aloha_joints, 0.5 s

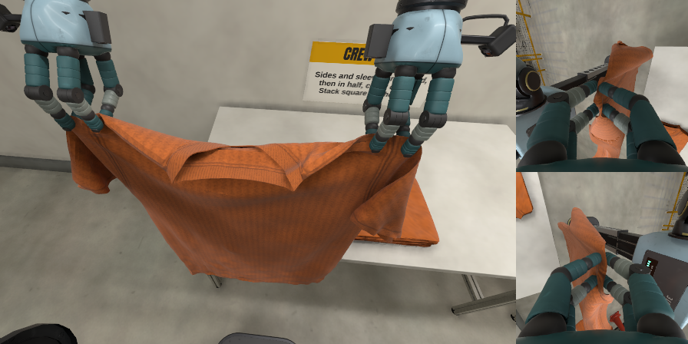R joints 127 34 -103 91 145 -113 -118, 357 -136 1393, -47 0 -88, -88 0 47, 0, tips 19 -7 130, 19 7 133, -19 3 131, -19 -12 131. L joints 148 45 -133 94 144 -115 -142, 359 263 1394, -47 1 -88, 88 -1 -47, 0, tips 17 2 129, 19 -12 132, -19 -9 131, -19 6 129. Torso joints 906. Base. Head 6 52. Camera 129 8 1599, 62 6 -78, 10 -100 0
[2.583, 0.778, -2.319, 1.637, 2.514, -2.010, -2.476, 0.00, 0.017, 0.002, 0.129, 0.019, -0.012, 0.132, -0.019, -0.009, 0.131, -0.019, 0.006, 0.129, 2.213, 0.602, -1.805, 1.592, 2.528, -1.966, -2.065, 0.00, 0.019, -0.007, 0.130, 0.019, 0.007, 0.133, -0.019, 0.003, 0.131, -0.019, -0.012, 0.131, 0.906, 0.000, 0.000, 0.000, 0.100, 0.899]

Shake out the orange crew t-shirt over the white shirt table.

[2.575, 0.785, -2.322, 1.650, 2.505, -1.997, -2.475, 0.00, 0.018, -0.024, 0.110, 0.019, 0.032, 0.095, -0.019, 0.033, 0.096, -0.019, -0.032, 0.097, 2.203, 0.607, -1.808, 1.605, 2.518, -1.954, -2.065, 0.00, 0.018, 0.023, 0.110, 0.019, -0.039, 0.091, -0.019, -0.038, 0.093, -0.019, 0.030, 0.098, 0.854, 0.000, 0.000, 0.000, 0.100, 0.899]
